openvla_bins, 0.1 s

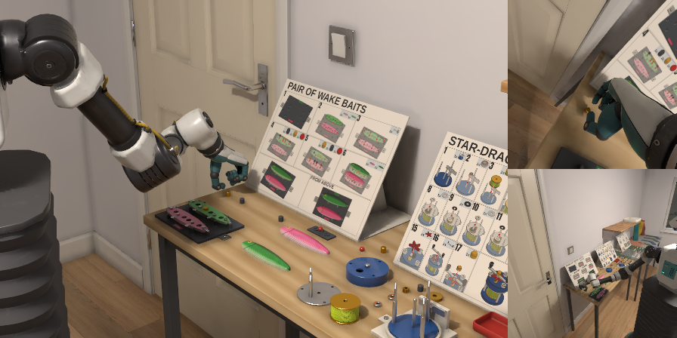R -65 50 2044, 1 93 37, 75 -26 61, 8, tips 17 31 107, 18 64 108, 6 44 74, -10 40 66, -21 39 60. Base. Camera 837, -2 -93 -38

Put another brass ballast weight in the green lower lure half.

128 128 128 128 128 128 21 128 128 128 128 128 128 128 128 128 128 128 128 128 128 128 128 128 128
